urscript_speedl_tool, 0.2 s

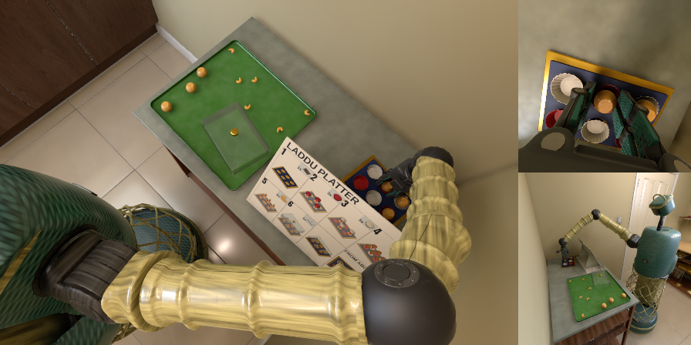R 464 893 226, 1 100 1, 61 0 -80, 41. Base. Camera 930, 4 96 28, 100 -4 0

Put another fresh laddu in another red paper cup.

speedl(in_tool([0.001, -0.002, -0.006, 0.00, 0.00, 0.00]), a=5)
rq_move(147)
set_base([0.000, 0.000, 0.00])
